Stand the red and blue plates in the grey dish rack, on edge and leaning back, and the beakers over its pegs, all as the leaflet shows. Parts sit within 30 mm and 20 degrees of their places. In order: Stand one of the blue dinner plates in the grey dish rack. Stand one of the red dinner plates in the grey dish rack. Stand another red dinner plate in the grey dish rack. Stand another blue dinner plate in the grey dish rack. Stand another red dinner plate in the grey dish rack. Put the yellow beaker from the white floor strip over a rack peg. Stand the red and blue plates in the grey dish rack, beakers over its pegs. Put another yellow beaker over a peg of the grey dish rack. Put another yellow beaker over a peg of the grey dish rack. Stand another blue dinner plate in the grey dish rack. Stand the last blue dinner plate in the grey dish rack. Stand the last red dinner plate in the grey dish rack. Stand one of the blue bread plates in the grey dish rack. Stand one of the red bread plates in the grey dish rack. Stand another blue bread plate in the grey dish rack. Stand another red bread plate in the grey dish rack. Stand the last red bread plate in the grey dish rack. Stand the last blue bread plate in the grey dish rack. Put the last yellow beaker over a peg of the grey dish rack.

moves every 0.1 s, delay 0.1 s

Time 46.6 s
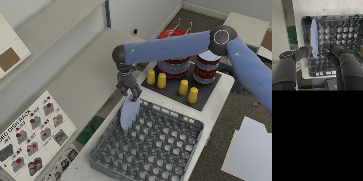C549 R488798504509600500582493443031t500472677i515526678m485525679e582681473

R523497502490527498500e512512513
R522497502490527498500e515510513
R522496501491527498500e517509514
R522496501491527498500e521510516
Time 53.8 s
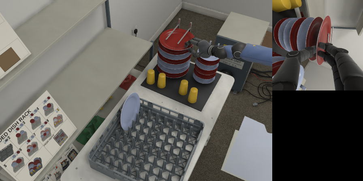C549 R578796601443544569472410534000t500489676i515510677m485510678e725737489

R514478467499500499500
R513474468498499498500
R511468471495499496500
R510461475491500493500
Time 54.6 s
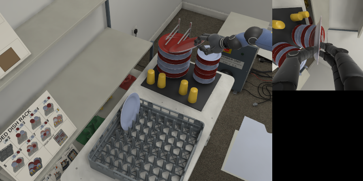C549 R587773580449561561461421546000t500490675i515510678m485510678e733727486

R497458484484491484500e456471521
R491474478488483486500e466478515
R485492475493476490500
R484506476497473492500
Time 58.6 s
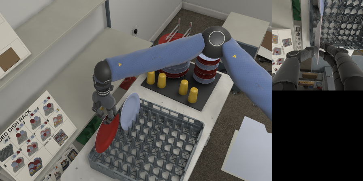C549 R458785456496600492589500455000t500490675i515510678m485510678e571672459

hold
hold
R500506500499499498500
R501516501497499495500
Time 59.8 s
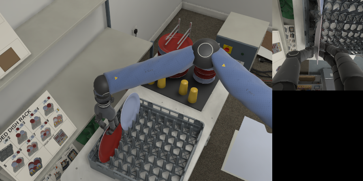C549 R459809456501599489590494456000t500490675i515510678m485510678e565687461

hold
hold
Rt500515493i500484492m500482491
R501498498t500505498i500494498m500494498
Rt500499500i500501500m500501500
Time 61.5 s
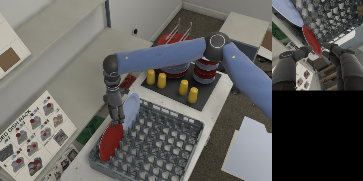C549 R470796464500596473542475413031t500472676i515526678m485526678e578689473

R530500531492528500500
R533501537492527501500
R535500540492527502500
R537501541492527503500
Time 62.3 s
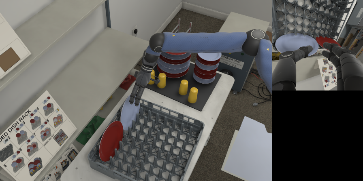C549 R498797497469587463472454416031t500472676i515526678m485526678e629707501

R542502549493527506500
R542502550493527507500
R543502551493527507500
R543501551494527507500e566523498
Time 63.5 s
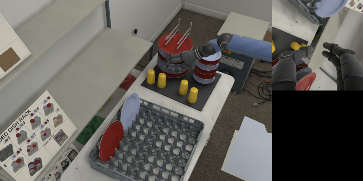C549 R548801562425565514434425498032t500472676i515526678m485526678e707734497

R534502536500528508500
R532502534501528508500e523507489
R530502531502528508500e518506491
R527502528503528508500e511507494
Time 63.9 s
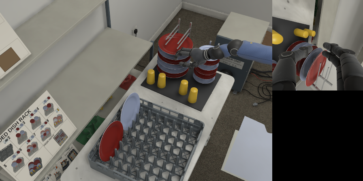C549 R563802579429557543448418523032t500472676i515526678m485526678e720738492

R525503525503528508500
R521502521504526507500
R517501515504523506500
R511500509504518504500
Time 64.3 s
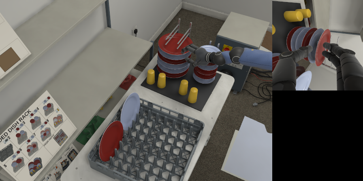C549 R574803590445548568469412537032t500472676i515526678m485526678e724741490

R507500505503513503500
R502499502502507502500
R500499500501503500500
hold
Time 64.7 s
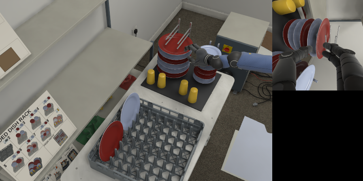C549 R577804594455544577478410538032t500472676i515526678m485526678e722743490

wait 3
R499498498
hold
R499498498
hold
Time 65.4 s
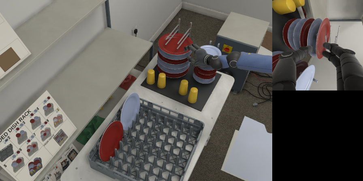C549 R577804593455544578478410538032t500472676i515526678m485526678e722743490

hold
R498501503t500502500i500499500m500498500
R495503507t500504500i500496500m500495500
R493505510t500504500
R492505511t500504500i500496500m500495500
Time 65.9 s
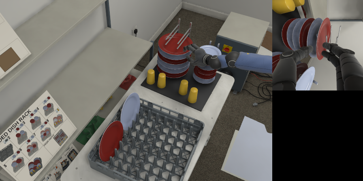C549 R576805596455544578478410538026t500475676i515524678m485523678e720744491

R493505511t500504500i500496500m500495500e488503505
R494503509t500504500i500496500m500495500
R496501506t500504500i500496500m500495500
R497501503t500504500i500496500m500495500
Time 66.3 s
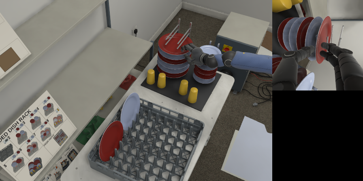C549 R573808601455544578478410538016t500480676i515519678m485517678e716745493

Rt500504500i500496500m500495500
R500499499t500504500i500496500m500495500
Rt500504500i500496500m500495500
Rt500504500i500496500m500495500
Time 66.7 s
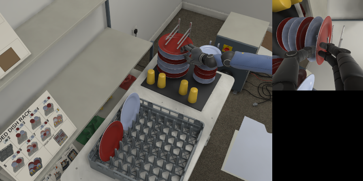C549 R572808601455544578478410538006t500485676i515515678m485512678e714746493

Rt500504500i500496500m500499500
Rt500499500i500496500
Ri500496500
Rt500502499i500501500m500498499
Rt500512495i500494497m500491496
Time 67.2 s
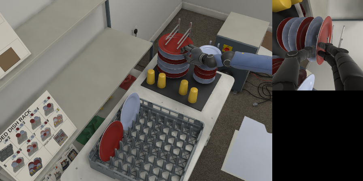C549 R572808601455544578478410538003t500485677i515510678m485511678e714746493

Rt500521490i500486493m500484492
Rt500526487i500480491m500478490
Ri500481491m500479490
Rt500524487
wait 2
R503492489
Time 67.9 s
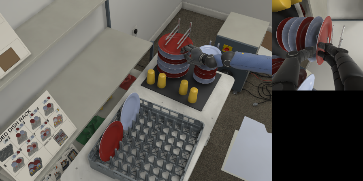C549 R572808601455544578478410538000t500489676i515509677m485509678e714746493

R506487478
R508482469
R508481465
R508478464
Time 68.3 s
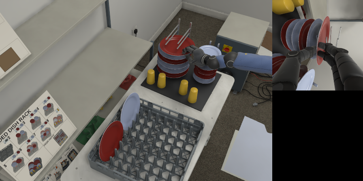C549 R575805594455544578478410538000t500489675i515509677m485509678e719744491

R508476464498500499500e517488493
R506468467494500497500e509483497
R505461471490500495500e501479502
R503458479487500493500
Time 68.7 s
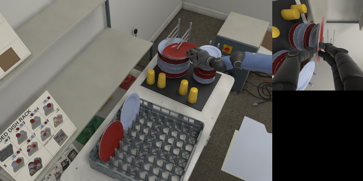C549 R578795580456547576476412541000t500490675i515509677m485509678e726739488

R502458486485500491500
R500457490484499490500
R499454490482497488500
R498455489481493487500t500522489m500479489
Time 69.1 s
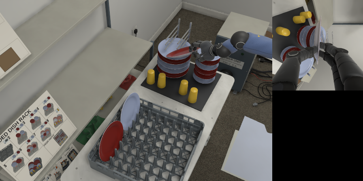C549 R580780573461565565467424556000t500490675i515509677m485509678e720731492

R495467488486484488500
R492484489491477490500e484488506
R491496491495473492500t500521489i500480489m500478489e492495503
R489500491496471494500e492499503
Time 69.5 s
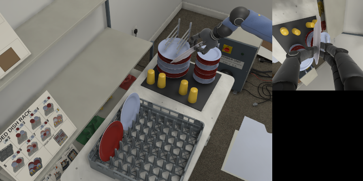C549 R579768568462582543443443559000t500490675i515510678m485509678e710724496

R487502488498471495500e488501504
R483502484499471495500
R478502478500471495500
R475504473500471495500e484474504
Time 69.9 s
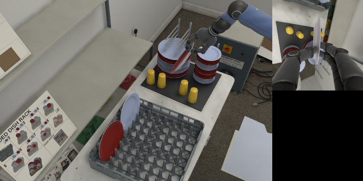C549 R573770563455586522419450531000t500490675i515510678m485509678e705723498

R473501469501472496500e485459502
R469498463502469496500e477457503
R464497456503465495500e468464505
R464499457503468496500e464477506
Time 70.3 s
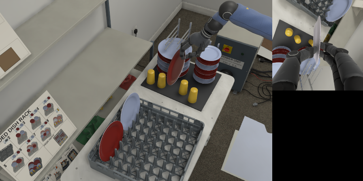C549 R562772551455589506411455496000t500490675i515510678m485509678e697712500

R466501459503471496500e466477504
R465500459503471496500e461479504
R464499457503472496500e458475502
R464500456503472497500e455474500
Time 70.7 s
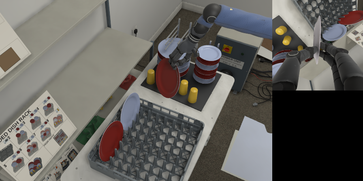C549 R547773534461592492419462455000t500490675i515510677m485509678e683701502

R463498455504471497500e453477499
R462499454505471497500t500520490i500479490m500477488e450474496
R462500454505471497500e447471493
R463499455505471497500e446477492
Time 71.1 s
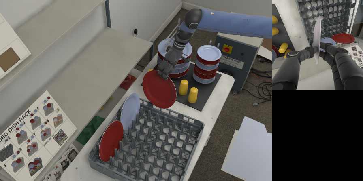C549 R532774515471594483443469424000t500490675i515510677m485509678e663690501

R463500456504471498500e445483491
R462501456504472498500e444486489
R462502457505472499500e444488487
R462502457505471499500e444487484
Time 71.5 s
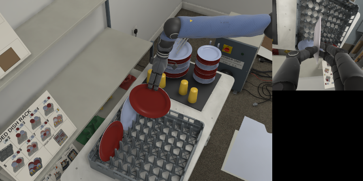C549 R517775497483596479479476405000t500490675i515510678m485509678e640680496

R463502458505471500500e444487481
R463503459505471500500e446489479
R464504461505472501500e448491478
R464504462505472501500
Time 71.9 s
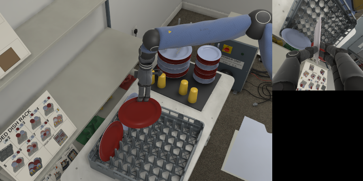C549 R501777480492598481520483404000t500490675i515510678m485509678e618674489

R465505463505472501500
R465506464505471502500
R466507467504471503500
R468507469504472503500
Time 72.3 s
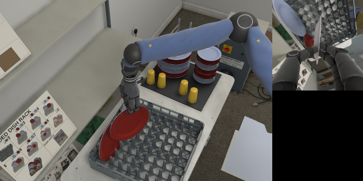C549 R486780465498599486558490419000t500490675i515510678m485509678e598670478

R471506473504475503500
R475506477504478503500
R482504483503483503500
R488502488501489502500
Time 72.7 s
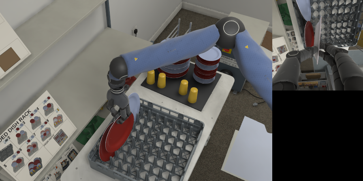C549 R474784454499600490584496446000t500490675i515510678m485509678e583669468

R495499494500495501500
hold
R500498499
hold
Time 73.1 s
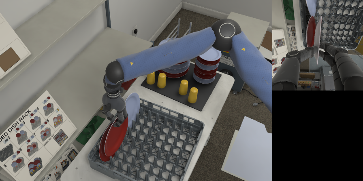C549 R471784451498600491589497455000t500490675i515510678m485509678e580668465

hold
hold
R500499498
hold
R500499498t500520491i500479489
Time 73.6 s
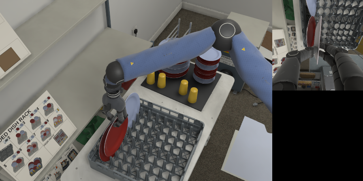C549 R471785451498600491589498455000t500490675i515510678m485509678e580669466

hold
hold
R500500499
R501507499499499498500
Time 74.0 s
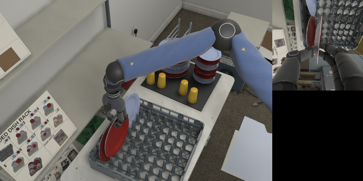C549 R471785451498600491589498455000t500490675i515509678m485509678e580669466

R502516499498498496500
R502528499
R501536499500499498500
R502540497500500499500
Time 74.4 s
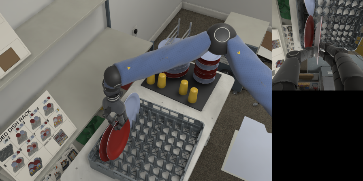C549 R472794452502599489590493456000t500490676i515509678m485509678e577673465

R502538497
R503529498
R502518498
R501508497
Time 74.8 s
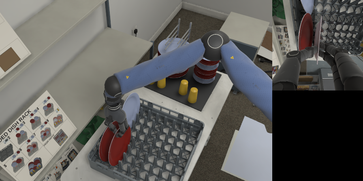C549 R472809451503599489590492456000t500490676i515509678m485509678e575683468

R500501498
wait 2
Rt500515493i500484492m500482491
R501498498t500505498i500494498m500494498
R502497498t500499500i500501500m500501500
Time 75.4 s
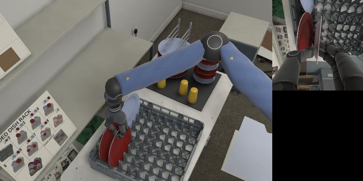C549 R472810451503599489590493456000t500490676i515510678m485509678e574685468

R502495498t500498500i500502500m500502500
R501486498t500497499i500503499m500503499
R501477500500501500500t500497499i500504499m500504499
R502473504498509498500t500488500i500512500m500512500
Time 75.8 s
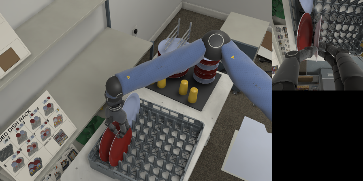C549 R473807451502599489590493456003t500486675i515513677m485512678e575683468

R504477507495518496500t500487501i500513501m500514500
R505484510494525495500t500490501
R506492510493527495500t500495501
R505496509493527495500i500502500
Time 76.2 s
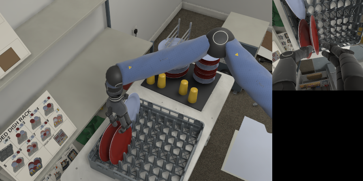C549 R475798454503598482574485434029t500474676i515525678m485526678e579682471

R506498510493527495500
R509499513493527496500e515519517
R514500518493528497500
R519501524493528498500
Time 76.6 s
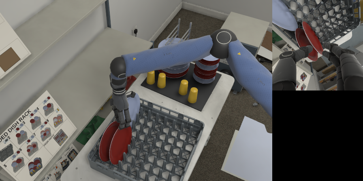C549 R477798460500596471542474413032t500472677i515526678m485527678e585689478

R524503529492527500500
R527503534492527501500
R531504537492528502500
R533504539493528503500
